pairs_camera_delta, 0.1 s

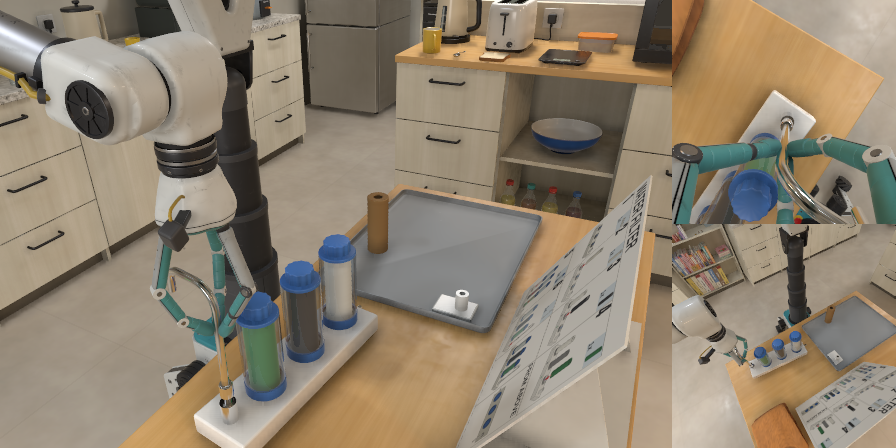R -140 120 651, 4 88 48, -86 -22 46, 4, tips 0 -9 198, 7 5 196, -6 5 196. Base. Camera 609, -3 -88 -48

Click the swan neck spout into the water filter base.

position x=-2 y=+1 z=+3 grip=+8 thumb thumb_x=+0 thumb_y=+17 thumb_z=-7 index index_x=-18 index_y=-13 index_z=-10 middle middle_x=+18 middle_y=-12 middle_z=-10 | base forward=+0 left=+0 turn_left=+0.0
